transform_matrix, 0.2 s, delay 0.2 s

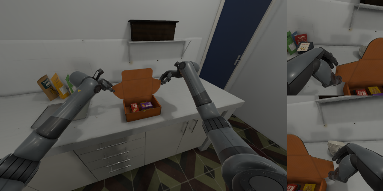R 730 -359 195, 16 64 -75, 97 -23 1, 34, tips 17 21 124, 26 72 125, 6 72 124, -13 41 67. L 737 13 191, 12 -64 -76, -98 -19 1, 34, tips 17 -21 124, 26 -72 125, 6 -72 124, -13 -40 66. Base. Head -17 34. Camera 135 -26 518, 79 -24 -56, -30 -96 0
right matrix: 0.169 0.973 0.156 0.730 0.736 -0.230 0.637 -0.359 0.656 0.007 -0.755 0.195; gripper: 0.034; thumb: 0.017 0.021 0.124; index: 0.026 0.072 0.125; middle: 0.006 0.072 0.124; ring: -0.013 0.041 0.067
left matrix: 0.151 -0.981 0.124 0.737 -0.741 -0.195 -0.642 0.013 0.654 0.005 -0.756 0.191; gripper: 0.034; thumb: 0.017 -0.021 0.124; index: 0.026 -0.072 0.125; middle: 0.006 -0.072 0.124; ring: -0.013 -0.040 0.066
base: 0.000 0.000 0.000
head: -0.300 0.597

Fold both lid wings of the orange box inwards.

right matrix: 0.169 0.973 0.157 0.733 0.736 -0.231 0.637 -0.344 0.656 0.008 -0.755 0.177; gripper: 0.019; thumb: 0.017 0.029 0.124; index: 0.025 0.064 0.125; middle: 0.006 0.063 0.124
left matrix: 0.151 -0.981 0.126 0.740 -0.741 -0.196 -0.643 -0.001 0.655 0.004 -0.756 0.173; gripper: 0.020; thumb: 0.017 -0.029 0.124; index: 0.024 -0.063 0.125; middle: 0.006 -0.064 0.124
